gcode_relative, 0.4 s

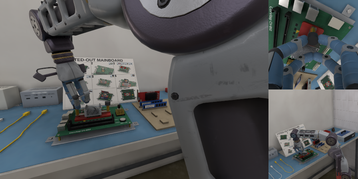R 727 228 81, 10 -20 -98, 91 42 0, 15, tips 18 -16 146, 18 16 146, -18 5 142, -18 -5 142. Base. Head -19 12. Camera 305 160 214, 92 -32 -22, -32 -95 0

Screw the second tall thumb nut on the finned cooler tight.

G91 G1 X-13.8 Y2.9 Z-0.7 A0.2 B0.0 C-50.6 S0.6
M100 (thumb) 0.6 -3.3 1.2
M100 (index) 0.0 4.1 2.2
M100 (middle) 0.0 3.1 2.2
M100 (ring) 0.0 -3.1 2.1
